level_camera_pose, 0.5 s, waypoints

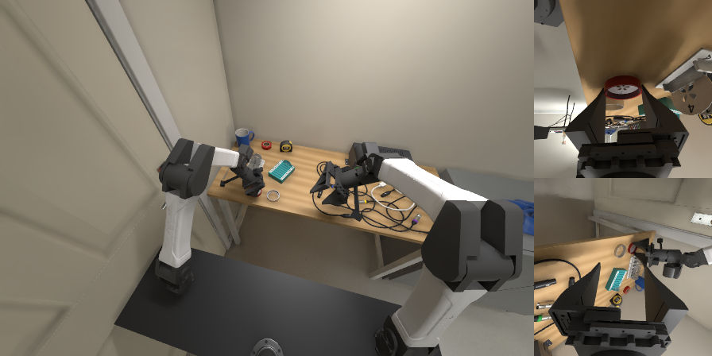R 185 534 347, -68 70 22, -68 -72 14, 75. L -62 705 497, 53 85 6, -11 0 99, 61. Camera 1501, 0 78 63, 100 0 0
R546634337432570522432428514075 L485676374553585506489500599061

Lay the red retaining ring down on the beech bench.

R546634337432570522431428514075 L484676374552585505489501599075
